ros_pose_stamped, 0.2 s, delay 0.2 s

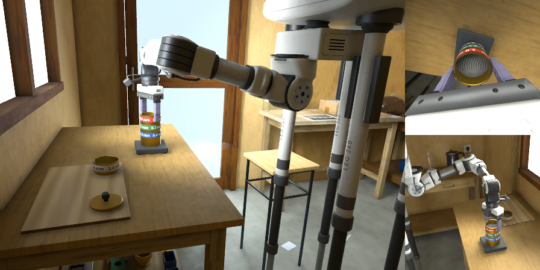R 593 -363 134, 0 0 -100, 38 -92 0, 77. Base. Camera 792 731 370, -34 -90 -27, -94 35 3
pose: {position: {x: 0.5933, y: -0.3628, z: 0.1339}, orientation: {x: 0.981, y: 0.195, z: 0.001, w: 0.000}}
gripper: {position: 0.0767}
base: {forward: 0.0000, left: 0.0000, turn_left: 0.000}

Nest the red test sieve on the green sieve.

pose: {position: {x: 0.5934, y: -0.3626, z: 0.1335}, orientation: {x: 0.981, y: 0.195, z: 0.001, w: 0.001}}
gripper: {position: 0.0937}
